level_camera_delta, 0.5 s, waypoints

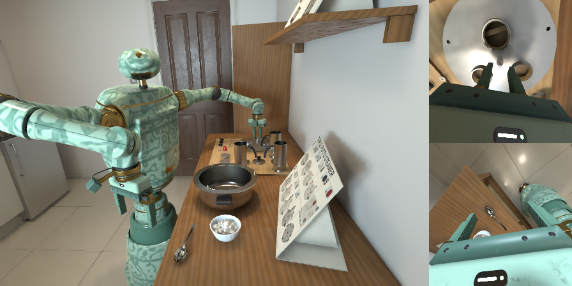R -236 386 534, 1 100 0, -85 1 52, 110. L 262 495 1494, 0 100 0, 81 0 -58, 33. Base. Camera 1388, -2 33 94, 100 6 0

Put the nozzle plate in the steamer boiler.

R500500500 L499537500 B500500500
